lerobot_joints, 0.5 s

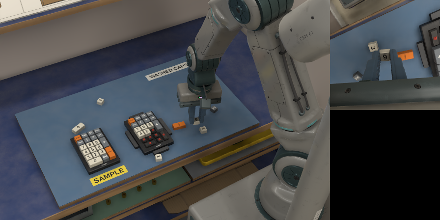R joints -33 21 -30 135 22 28 6, 403 36 74, 1 0 -100, 35 94 0, 16. Torso joints 517. Camera -366 642 1104, 58 -38 -72, -52 -85 3
{"j1.pos": -32.5, "j2.pos": 20.9, "j3.pos": -29.5, "j4.pos": 135.5, "j5.pos": 22.1, "j6.pos": 27.6, "j7.pos": 5.5, "grip.pos": 15, "t1.pos": 516.8}

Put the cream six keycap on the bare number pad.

{"j1.pos": -38.6, "j2.pos": 27.0, "j3.pos": -22.8, "j4.pos": 123.7, "j5.pos": 19.5, "j6.pos": 32.0, "j7.pos": 5.5, "grip.pos": 0, "t1.pos": 516.8}
